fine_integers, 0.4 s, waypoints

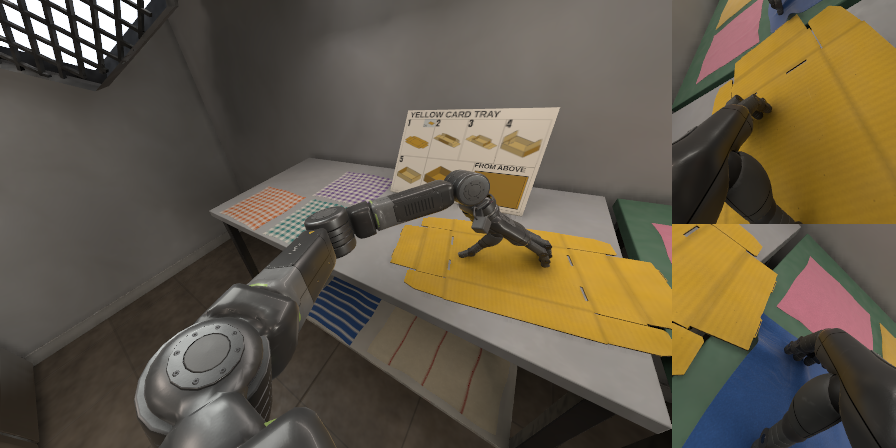R 682 -147 854, 1 0 -100, 94 34 1, 96, tips 15 -12 123, 21 106 124, 4 106 126, -13 107 122, -28 104 102. L 633 193 838, 1 -2 -100, -61 80 -2, 96, tips 14 36 106, 21 -129 107, 4 -131 108, -13 -131 105, -30 -124 85. Base. Head 55 30. Camera 129 74 1281, 41 71 -58, 81 -57 -14
68152,-14696,85403,17964,25719,134,9600,1498,-1206,12306,2111,10565,12424,390,10632,12560,-1254,10669,12163,-2815,10436,10223,63303,19347,83764,10045,-29762,265,9600,1412,3635,10607,2096,-12947,10710,390,-13070,10771,-1267,-13061,10457,-3027,-12390,8482,0,0,0,9600,5242

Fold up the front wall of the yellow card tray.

68137,-14719,85088,18004,25785,-27,9600,1492,-1200,12307,2113,10562,12425,387,10833,12461,-1256,10666,12164,-2816,10434,10224,61915,19840,83325,9851,-29829,250,9600,1611,3535,10707,2087,-12983,10777,419,-12891,10878,-1259,-12990,10485,-3035,-12506,8313,-1,2,1,9589,5244
